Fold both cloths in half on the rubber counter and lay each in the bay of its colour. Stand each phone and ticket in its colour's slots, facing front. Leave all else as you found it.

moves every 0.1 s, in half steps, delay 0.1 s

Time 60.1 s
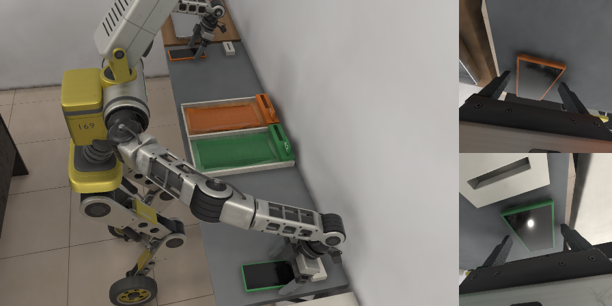C547 R543747373454588492517500401098e498686386 L470747628455588487528500404098e425687617

R500502500 L500502500
R500500500500500500460 L502500501500500500460
R500500500500500500460 L500500500500500500460
R500500500500500500460 L500500500500500500460
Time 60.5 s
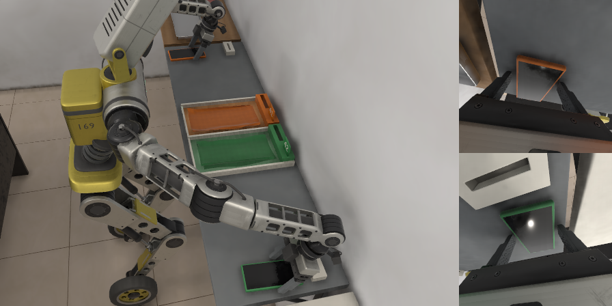C547 R543748373454588492517500401075e498686386 L469748628455588487527500404078e426687616

R500500500500500500490 L500500500500500500490
R500498500500500500490 L500498500500500500490
R500490500500500500490 L500490500500500500490
R500478500 L500478500
R500464500 L500464500
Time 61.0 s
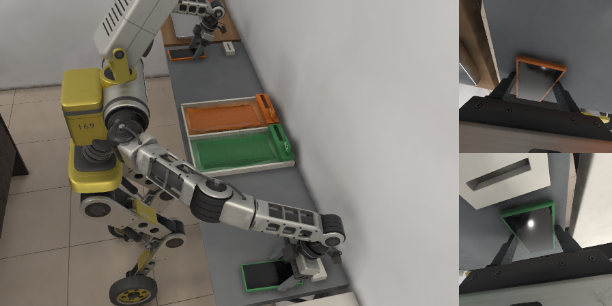C547 R543747373454588492517500401075e498686386 L469747628455588487527500404075e425687617

R498456499 L500456500
R500462500 L500462500
R499476502 L500474500
R499488502 L500488500
